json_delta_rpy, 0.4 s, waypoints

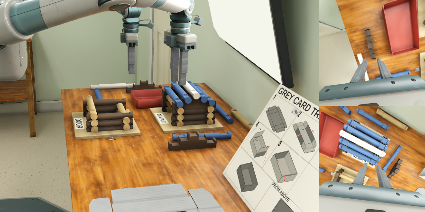R 663 -184 178, 0 0 -100, 39 -92 0, 37. L 540 248 103, 1 0 -100, -2 -100 0, 40. Base. Camera 360 -1696 620, 15 93 -33, 99 -15 2

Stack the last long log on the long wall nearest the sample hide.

{"right": {"position": {"x": -0.5, "y": -0.5, "z": 0.2}, "rotation": {"roll": -0.1, "pitch": -0.1, "yaw": 0.0}}, "left": {"position": {"x": -0.3, "y": -0.5, "z": 0.4}, "rotation": {"roll": 0.1, "pitch": 0.0, "yaw": 0.0}}, "base": {"forward": 13.5, "left": -36.7, "turn_left": 4.5}}
